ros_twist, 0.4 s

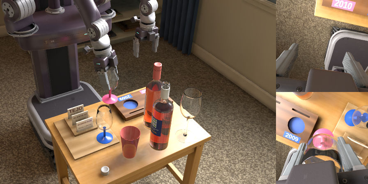R 445 24 676, 20 13 -97, 56 -83 1, 63. L 280 302 658, 0 0 -100, 0 -100 0, 94. Base. Camera 1357 -473 1416, -66 45 -60, 54 84 5

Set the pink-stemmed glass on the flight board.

right_twist: {linear: {x: -0.003, y: 0.242, z: -0.045}, angular: {x: -0.01, y: -0.01, z: 0.22}}
right_gripper: {position: 0.059}
left_twist: {linear: {x: 0.000, y: 0.001, z: 0.000}, angular: {x: 0.00, y: 0.00, z: 0.00}}
left_gripper: {position: 0.094}
cmd_vel: {linear: {x: 0.000, y: 0.000}, angular: {z: 0.000}}
